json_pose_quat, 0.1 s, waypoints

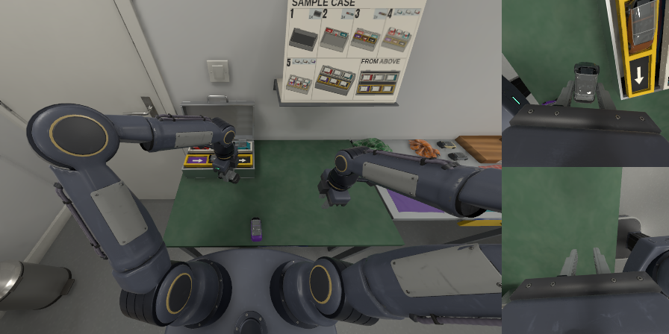R 319 -262 157, 0 0 -100, -100 0 0, 30. L 443 91 148, 0 0 -100, 93 -38 0, 42. Base. Head 0 52. Camera 47 0 706, 61 0 -79, 0 -100 0
{"right": {"position": [0.319, -0.262, 0.157], "rotation": [0.001, 0.707, -0.707, 0.000], "gripper": 0.030}, "left": {"position": [0.443, 0.091, 0.148], "rotation": [0.001, -0.830, -0.557, 0.000], "gripper": 0.042}, "base": [0.000, 0.000, 0.000], "head": [0.001, 0.909]}

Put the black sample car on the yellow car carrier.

{"left": {"position": [0.487, 0.070, 0.147], "rotation": [-0.001, -0.778, -0.629, -0.002], "gripper": 0.036}, "base": [0.000, 0.001, 0.000], "head": [0.006, 0.907]}
